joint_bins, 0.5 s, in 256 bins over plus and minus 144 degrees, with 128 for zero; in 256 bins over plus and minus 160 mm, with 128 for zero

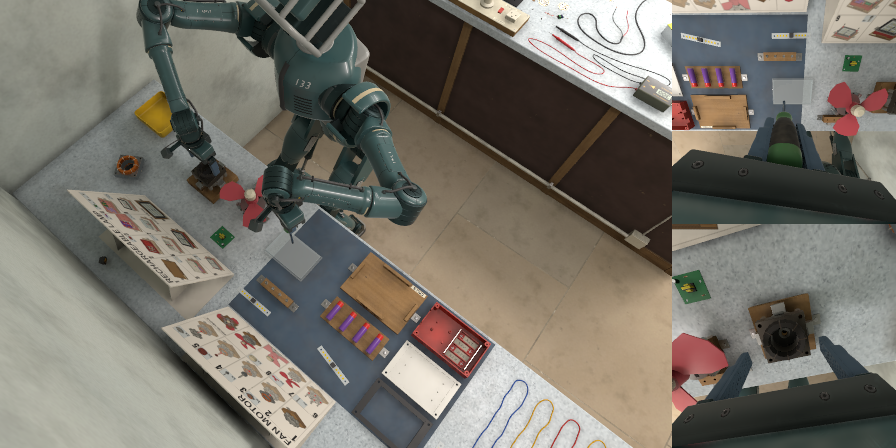R joints 117 22 -123 105 -69 63 60, 426 -77 129, 0 0 -100, 18 -98 0, 94. L joints 125 66 -98 106 111 -110 39, 388 331 320, 0 1 -100, -5 -100 -1, 29. Torso joints 367. Base. Camera 599 780 1422, -25 -31 -92, -77 64 0

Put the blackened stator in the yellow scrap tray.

126 128 127 128 126 126 129 217 128 128 128 128 128 128 128 2 128 128 128 128
